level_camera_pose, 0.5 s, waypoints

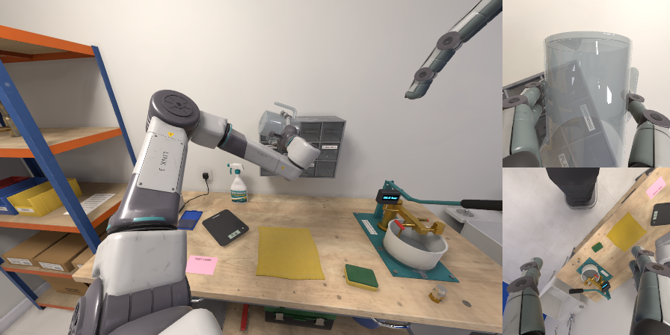R 273 3 197, 0 100 0, -62 0 79, 126, tips 0 -75 146, 12 74 147, -12 74 147. L 105 148 729, -24 -16 96, 40 -91 -5, 104, tips 0 62 147, 12 -59 148, -12 -60 148. Camera 658, -1 42 91, 100 3 0
R568501299500600500438500579126t500500500i500500500m500500500 L526537432476484596540409495104t500500500i500500500m500500500

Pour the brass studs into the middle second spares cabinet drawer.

L516534425478484596517402488089t500477501i500519502m500518502
